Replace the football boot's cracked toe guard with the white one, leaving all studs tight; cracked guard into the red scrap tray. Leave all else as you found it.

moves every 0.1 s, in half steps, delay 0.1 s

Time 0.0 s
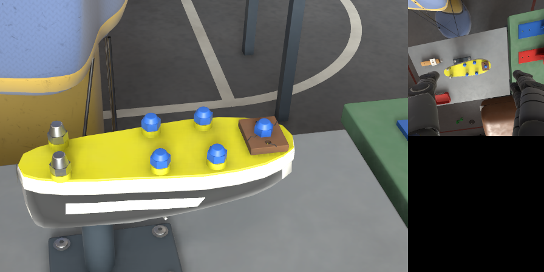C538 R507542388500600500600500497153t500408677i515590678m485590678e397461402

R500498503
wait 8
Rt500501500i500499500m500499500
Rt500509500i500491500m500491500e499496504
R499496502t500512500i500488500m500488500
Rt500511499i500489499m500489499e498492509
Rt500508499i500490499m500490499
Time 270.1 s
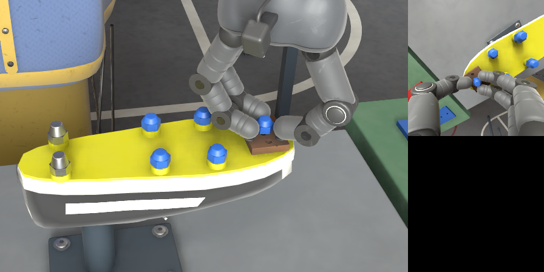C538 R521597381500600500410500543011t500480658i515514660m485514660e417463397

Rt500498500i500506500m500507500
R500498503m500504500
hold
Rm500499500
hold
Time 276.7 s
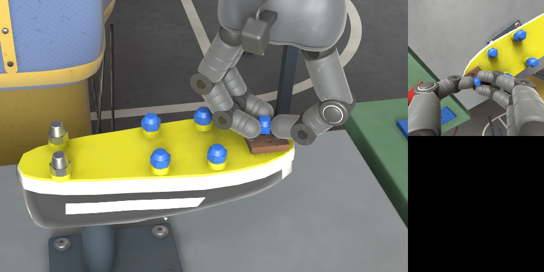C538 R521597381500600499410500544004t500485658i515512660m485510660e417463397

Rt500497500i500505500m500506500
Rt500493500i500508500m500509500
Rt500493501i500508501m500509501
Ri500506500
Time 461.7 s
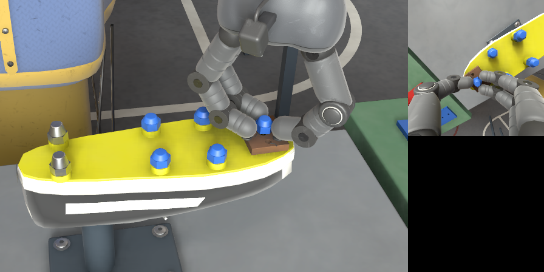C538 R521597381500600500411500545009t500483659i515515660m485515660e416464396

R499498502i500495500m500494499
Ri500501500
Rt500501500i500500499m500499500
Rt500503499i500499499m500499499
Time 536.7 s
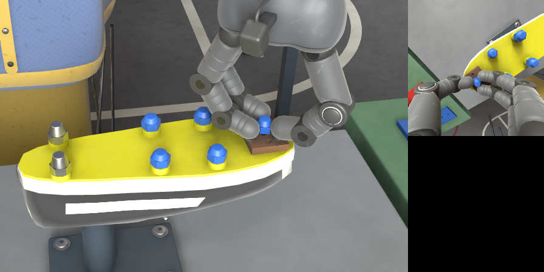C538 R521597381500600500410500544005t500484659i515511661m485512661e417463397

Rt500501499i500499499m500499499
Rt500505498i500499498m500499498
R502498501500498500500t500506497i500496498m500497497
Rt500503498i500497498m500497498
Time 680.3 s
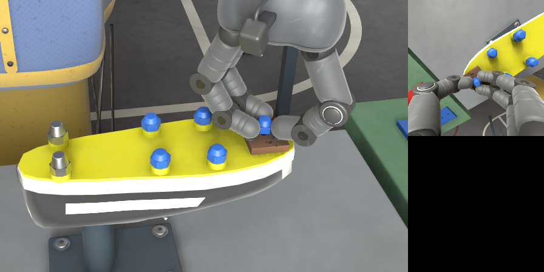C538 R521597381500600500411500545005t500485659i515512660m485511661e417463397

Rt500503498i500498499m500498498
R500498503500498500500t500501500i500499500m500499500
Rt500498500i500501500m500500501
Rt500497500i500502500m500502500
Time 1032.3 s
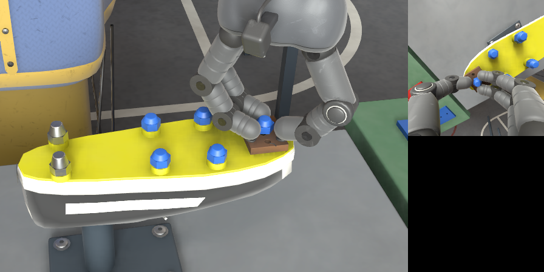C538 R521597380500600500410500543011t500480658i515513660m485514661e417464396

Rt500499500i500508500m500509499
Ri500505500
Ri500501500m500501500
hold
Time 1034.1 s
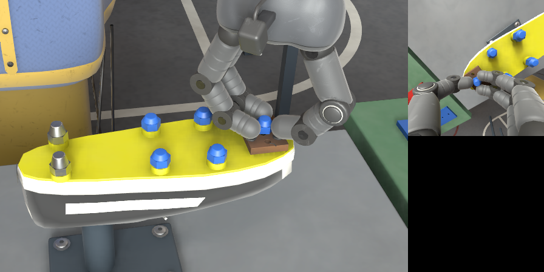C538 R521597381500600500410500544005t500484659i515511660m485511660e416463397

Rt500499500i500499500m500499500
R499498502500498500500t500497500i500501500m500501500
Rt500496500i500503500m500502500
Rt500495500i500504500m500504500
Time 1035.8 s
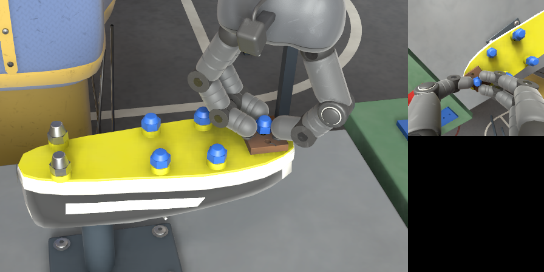C538 R521597381500600500412500547008t500484659i515514660m485514660e416464396

R499498502i500495500m500495500
Ri500495500m500498500
Rt500502499i500500499m500499499
R502498501500498500500t500504498i500499498m500498498
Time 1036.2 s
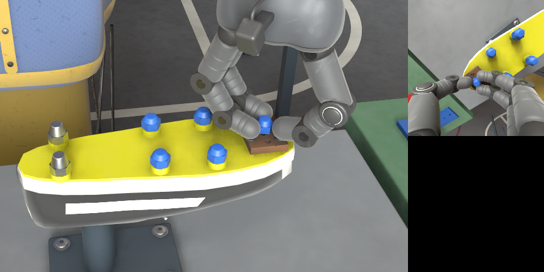C538 R520597381500600500412500547007t500481659i515510661m485511661e416464396

R502498501500496500500t500506498i500498498m500497498
R502498501499494502500t500505498i500497498m500496498
R500496503499494502500i500496498
R500496503500494500500t500501499i500498499m500498499
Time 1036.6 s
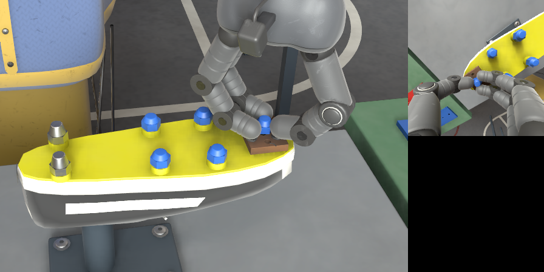C538 R521597381500600500410500544004t500485658i515511660m485511660e417463397

Rt500499500i500501500m500501500
Rt500498500i500502500m500502500
Rt500497500i500503500m500503500
Rt500496500i500504500m500504500
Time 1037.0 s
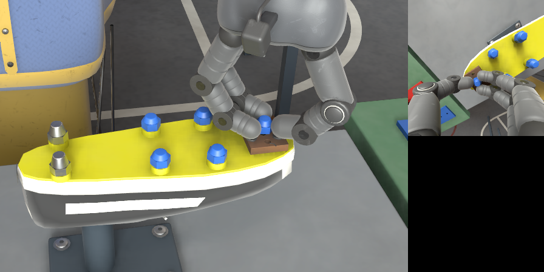C538 R521597381500600500409500542006t500483658i515512660m485512660e417463397

Rt500494500i500508500m500509500
Rt500497500i500508500
Ri500505500m500505500
hold
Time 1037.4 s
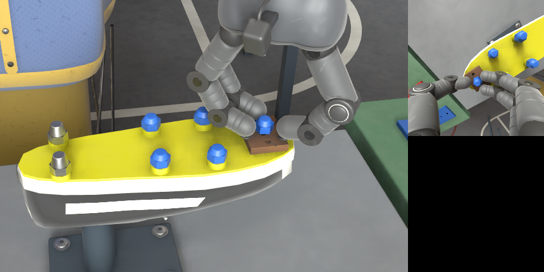C538 R521597381500600500409500542020t500478658i515520660m485520660e417463397

Rt500500501
hold
R499500502500502500500
R499500502500506500500
R499498502500506500500t500505500i500495500m500495500
R499498502500504500500
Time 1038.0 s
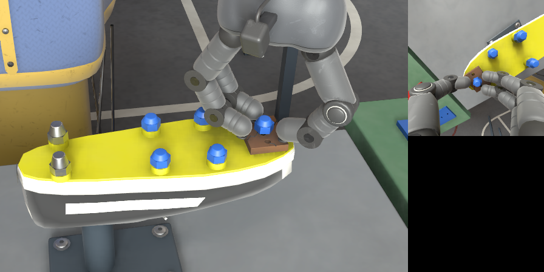C538 R521597381500600500410500544020t500478659i515521660m485521660e417464396

Rt500505500i500495500m500495500
R500498503t500504500i500495500m500495500
Ri500495500m500495500
Rt500498500i500495500m500495500
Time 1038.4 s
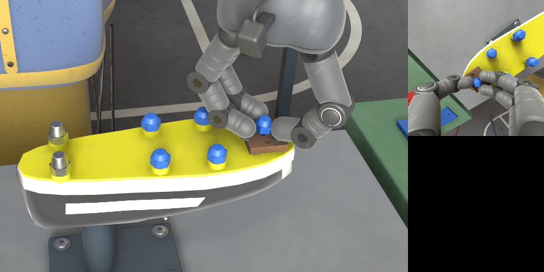C538 R521597381500600500411500546008t500484659i515514660m485515660e416464396

Ri500495500m500495500
Ri500498500m500494500
R502498501498498499500t500502499m500499499
R502498501500496500500t500504498i500499498m500498498
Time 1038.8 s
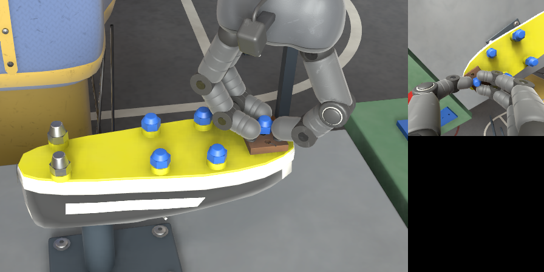C538 R520597381500600500411500546007t500482659i515510660m485511661e416464396

R502500501500494500500t500506497i500497498m500497497
Rt500504498i500498498m500498498
Rt500500499i500502499m500502499
Rt500495500i500508500m500507500
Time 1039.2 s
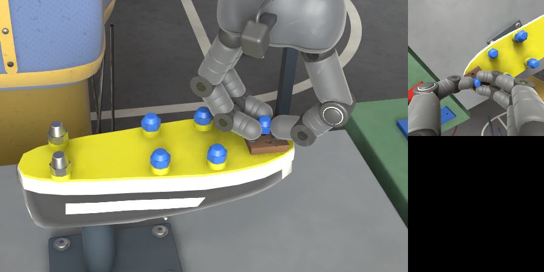C538 R521597381500600500410500543004t500485658i515510660m485511660e416464396

Rt500494501i500509501m500509500
Rt500494501i500509501m500509500
Rt500497501i500504501m500505501
Ri500502500m500501500
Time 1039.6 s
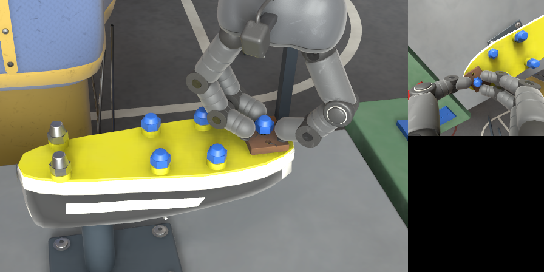C538 R521597381500600500410500543018t500479658i515519660m485519660e416464396

hold
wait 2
R499496502500502500500
R499496502500506500500t500505500i500496500m500496500
Rt500506500i500495500m500495500
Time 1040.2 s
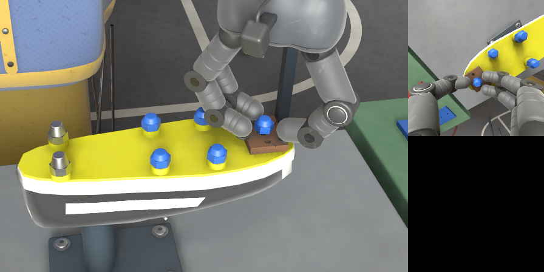C538 R521597381500600500410500544021t500478659i515521660m485521660e416464396

R500498503i500495500m500495500
Rt500504500i500495500m500495500
Rt500503500i500495500m500495500
Rt500498500i500495500m500495500
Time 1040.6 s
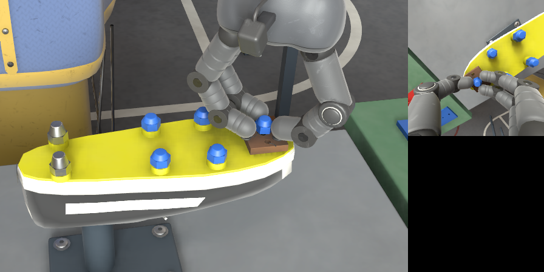C538 R521597381500600500411500545009t500484659i515515660m485515660e416464396

Ri500495500m500495500
Ri500495500m500495500
Rt500501500i500499500m500499500
R502498501500498500500t500503499i500499499m500499499
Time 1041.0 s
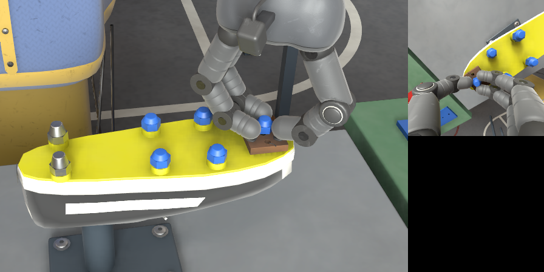C538 R520597381500600500411500545006t500482659i515510661m485511661e416464396

R502498501500496500500t500505498i500498498m500498498
R502498501500494500500
Rt500500499i500499500m500499500
Rt500497501i500501501m500501501
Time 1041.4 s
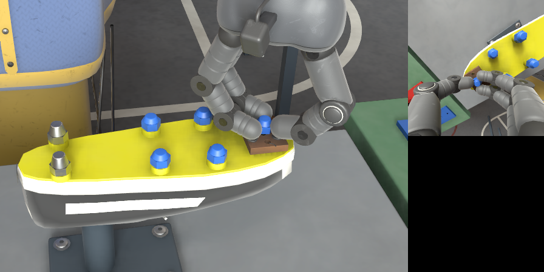C538 R521597381500600500410500543004t500484658i515510660m485511660e416464396

Rt500496501i500502501m500502501
Rt500495501i500504500m500504500
Rt500495500i500505500m500505500
Rt500496500i500510499m500510499
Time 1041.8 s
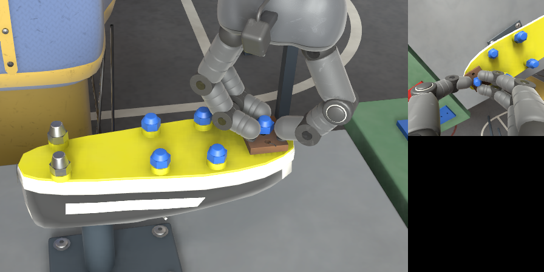C538 R521597381500600500410500543012t500480659i515513661m485514661e416464396

Rt500499499i500508499
Ri500504499m500504499
Ri500501500
Rm500499500
hold
R498498503499504502500
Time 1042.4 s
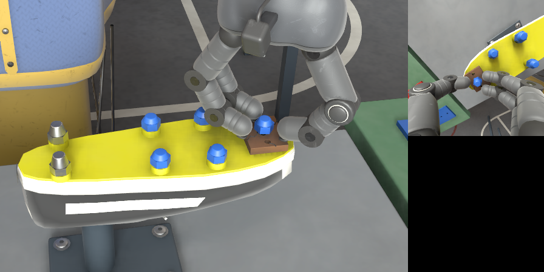C538 R521597381500600500410500543021t500478658i515521660m485521660e416464396

R498498503499508502500t500504500i500496500m500496500
R500498503500506500500t500505500i500495500m500495500
Ri500495500m500495500
Rt500503500i500495500m500495500
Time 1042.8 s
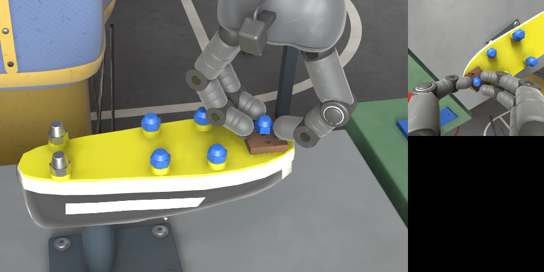C538 R520597381500600500411500546014t500482658i515517660m485517660e417464396

Rt500503500i500495500m500495500
Rt500503500i500495500m500495500
Rt500499500i500495500m500495500
Ri500495500m500495500
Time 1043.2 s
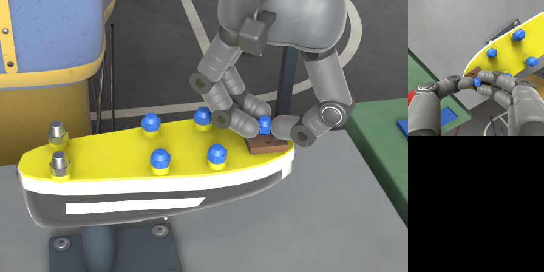C538 R521597381500600500411500546006t500484659i515512660m485512661e416464396

Rt500499500i500499500m500498500
R500500503500496500500t500503499i500499499m500499499
R500500503500494500500t500505498i500499498m500498498
R500498503500494500500t500504498i500498498
Rt500500499i500499500m500499500
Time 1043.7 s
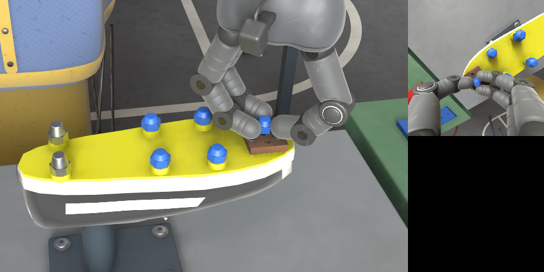C538 R520597381500600500410500544005t500484658i515511660m485511660e416464396

Rt500498501i500501501m500501501
Rt500496501i500502501m500503501
Rt500495500i500504500m500504500
Rt500495500i500505500m500505500
Rt500496500i500510500m500508500
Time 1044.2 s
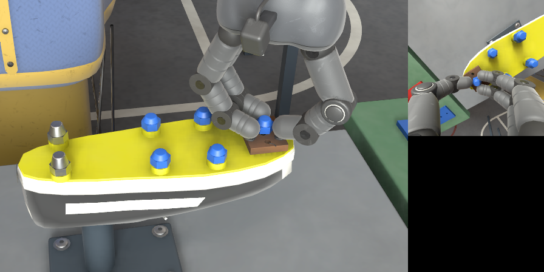C538 R520597381500600500410500543010t500480659i515512661m485513661e416464396

Rt500499500i500507500m500507500
Rm500504499
hold
hold
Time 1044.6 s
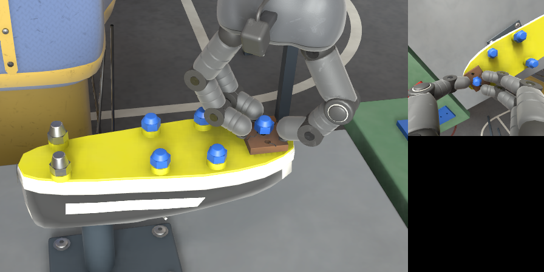C538 R520597381500600500410500543021t500478658i515521661m485520660e416464396

R500498500500504500500
R501500498500506500500t500506500i500495499m500496500
R500500500500506500500m500495500
Rt500506500i500495500
Ri500495500m500495500
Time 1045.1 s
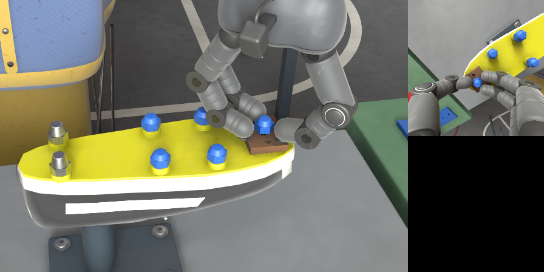C538 R521597380500600500411500546014t500482658i515518660m485518660e417464396

Rt500503500i500495500m500495500
Rt500498500i500495500m500495500
Ri500495500m500495500
Ri500495500m500494500
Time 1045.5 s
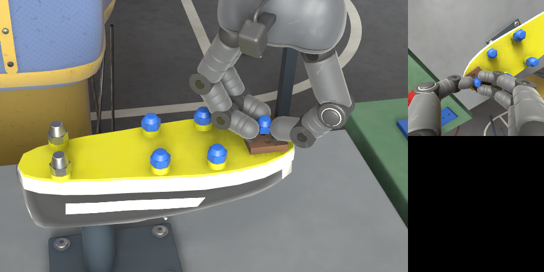C538 R521597380500600500411500546006t500484659i515512660m485513660e416464396

R502498501498498499500i500500499
R502498501498496499500t500503499i500499499m500499499
R502498501500496500500t500505498i500498498m500498497
R502498501500496500500
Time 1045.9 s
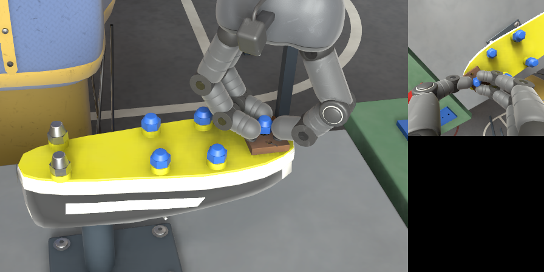C538 R520597381500600500411501545006t500482659i515510660m485511661e416464396

R502498501500496500500t500502499i500500499m500500498
Rt500497500i500506500m500505500
Rt500494500i500510500m500508500
Rt500494500i500510500m500508500
